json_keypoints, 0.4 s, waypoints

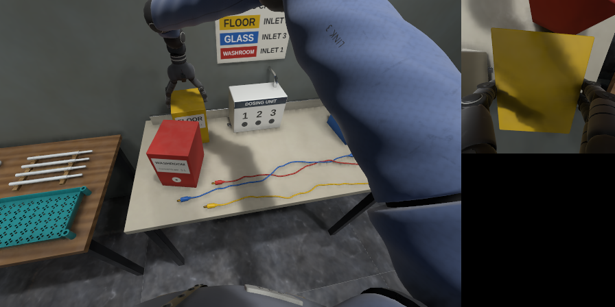R 896 210 204, -1 0 -100, -25 97 0, 145, tips 0 -84 178, 15 84 179, -15 83 179. Base. Head 0 48. Camera 137 0 687, 66 1 -75, 1 -100 0
{"arm": {"points": [896.9, 210.7, 324.0, 916.8, 130.8, 204.1, 875.1, 290.0, 204.0], "thumb": [0.0, -83.7, 177.9], "index": [15.2, 83.7, 178.9], "middle": [-15.2, 83.0, 178.7]}, "base": [0.0, 0.0, 0.000], "head": [0.007, 0.841]}

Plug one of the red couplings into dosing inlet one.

{"arm": {"points": [897.3, 208.2, 331.0, 916.8, 136.9, 210.5, 875.1, 280.6, 211.6], "thumb": [0.0, -52.1, 183.0], "index": [15.2, 58.6, 183.9], "middle": [-15.2, 57.1, 183.8]}, "base": [0.1, 0.2, 0.000], "head": [0.008, 0.839]}
